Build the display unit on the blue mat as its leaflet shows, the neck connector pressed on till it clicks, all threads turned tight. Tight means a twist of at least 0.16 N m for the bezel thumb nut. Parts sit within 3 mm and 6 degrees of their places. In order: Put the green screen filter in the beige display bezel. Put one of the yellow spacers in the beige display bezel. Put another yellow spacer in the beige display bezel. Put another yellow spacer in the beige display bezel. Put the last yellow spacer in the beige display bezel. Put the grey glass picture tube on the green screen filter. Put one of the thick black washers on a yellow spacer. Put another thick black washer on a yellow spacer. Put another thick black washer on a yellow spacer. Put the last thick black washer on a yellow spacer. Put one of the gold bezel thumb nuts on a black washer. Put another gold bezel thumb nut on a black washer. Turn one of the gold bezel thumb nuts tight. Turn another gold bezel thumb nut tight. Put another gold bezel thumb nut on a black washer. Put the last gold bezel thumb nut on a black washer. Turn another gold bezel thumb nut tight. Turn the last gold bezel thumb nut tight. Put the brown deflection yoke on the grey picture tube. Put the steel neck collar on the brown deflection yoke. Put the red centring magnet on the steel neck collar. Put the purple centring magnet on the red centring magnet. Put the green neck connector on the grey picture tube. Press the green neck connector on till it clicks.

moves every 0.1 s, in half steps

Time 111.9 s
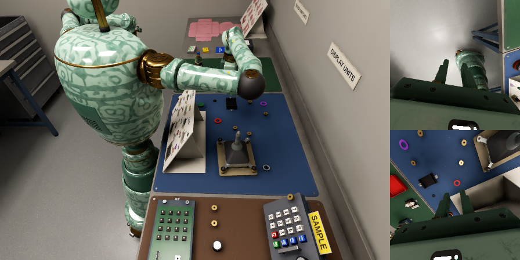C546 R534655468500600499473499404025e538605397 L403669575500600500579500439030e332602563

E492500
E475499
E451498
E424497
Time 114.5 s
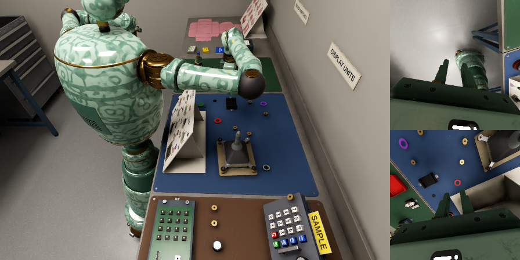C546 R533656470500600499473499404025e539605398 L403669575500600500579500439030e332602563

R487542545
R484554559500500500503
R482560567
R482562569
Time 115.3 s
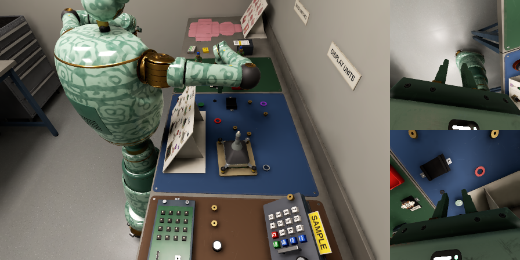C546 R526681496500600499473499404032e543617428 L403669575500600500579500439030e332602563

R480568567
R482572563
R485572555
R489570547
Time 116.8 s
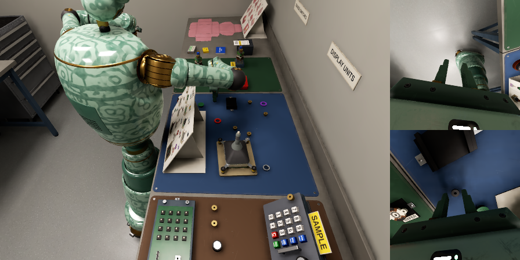C546 R521710516500600499473499404032e535633449 L403669575500600500579500439030e332602563

R496522500
R498520500
R500514500
hold
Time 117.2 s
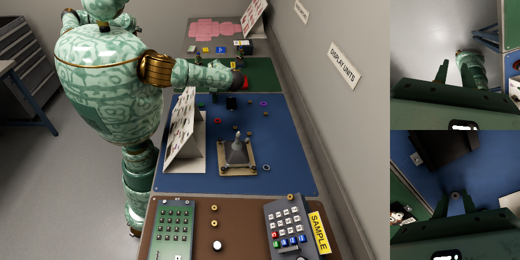C546 R521714516500600499473499404032e534635449 L403669575500600500579500439030e332602563

hold
hold
R500500500500500500484
hold
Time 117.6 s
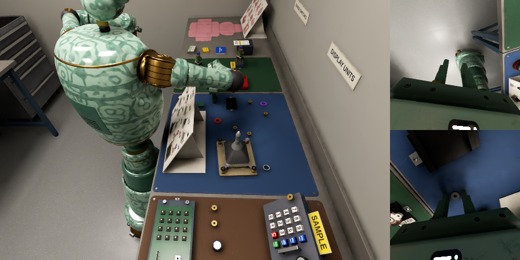C546 R521715516500600499473499404030e534635450 L403669575500600500579500439030e332602563

hold
hold
R500500498500500500495
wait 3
R501482492500502500500
R505464482500506500500
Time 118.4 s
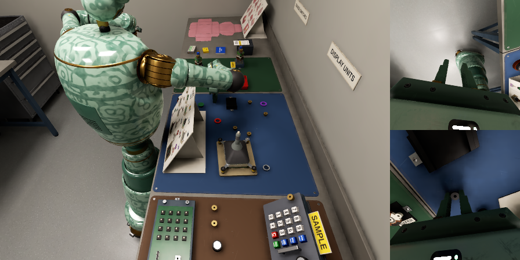C546 R521713515500600499472499404020e534634449 L403669575500600500579500439030e332602563

R516460461500516500500
R524466438500528500500
R529474426500534500500
R531478420498536500500
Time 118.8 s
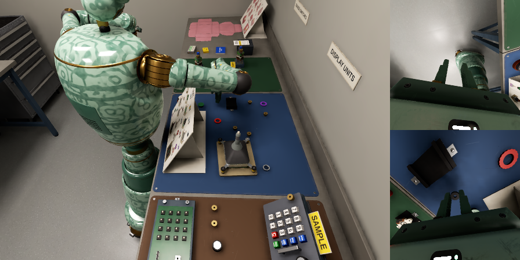C546 R525706505501600500458500409020e539630436 L403669575500600500579500439030e332602563

R531482418498536500500
R531486418500536500500
R531486416500538500500
R531488416500536502500
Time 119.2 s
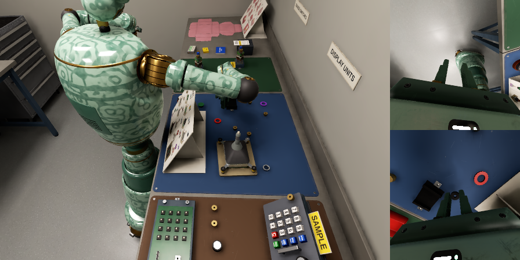C546 R532702485501600500432500427020e541625417 L403669575500600500579500439030e332602563

R533488418500536500500
R531488420498536500500
R531486418498536500500
R533486418500536500500
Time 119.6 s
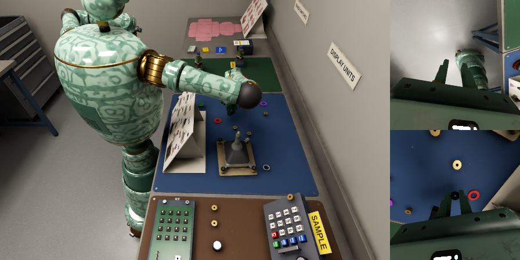C546 R538700469500600500416500446020e539618400 L403669575500600500579500439030e332602563

R531488418500536500500
R531488416500538500500
R533488418500536500500
R533490418498536500500
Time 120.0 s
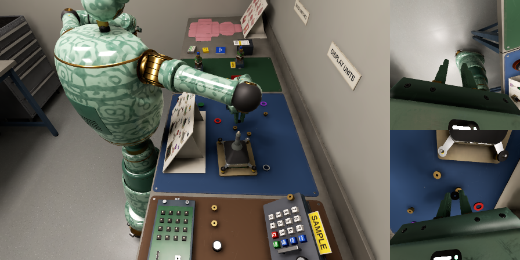C546 R546696448500600500403500475020e533608386 L403669575500600500579500439030e332602563

R531494420498536500500
R529500422500532500500
R524510434500522500500
R519518451500514500500
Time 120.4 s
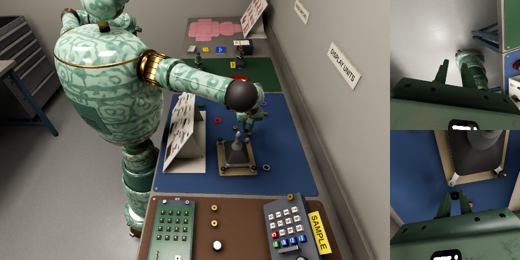C546 R552697432500600499400500497020e528601378 L403669575500600500579500439030e332602563

R510522473
R503518492500502500500
R498510500
hold
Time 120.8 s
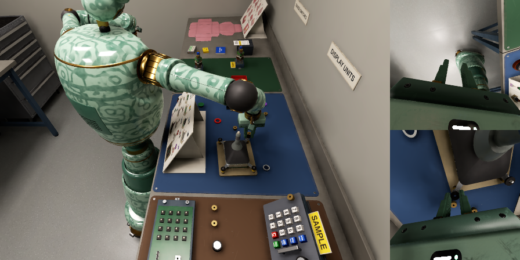C546 R553700428500600499400500501020e528601378 L403669575500600500579500439030e332602563

R500500500
hold
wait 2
R498500500
R498502502500502500500
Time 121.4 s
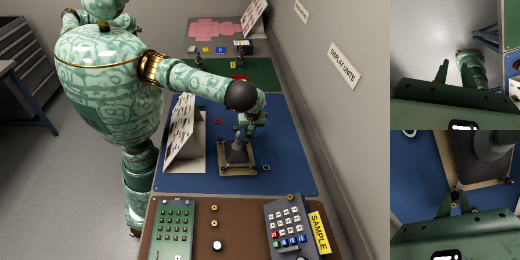C546 R553701429500600499400500501020e528601378 L403669575500600500579500439030e332602563

R500506502
R500510500
R500510500
R498510500
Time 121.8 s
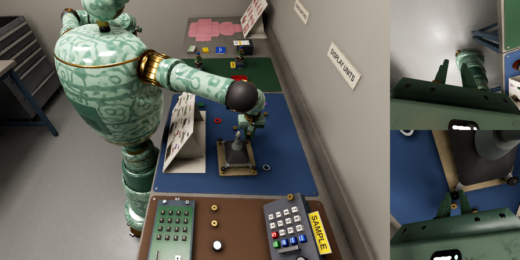C546 R553703429500600499400500501020e529602379 L403669575500600500579500439030e332602563

R498510500
R500512500
R500510500
hold
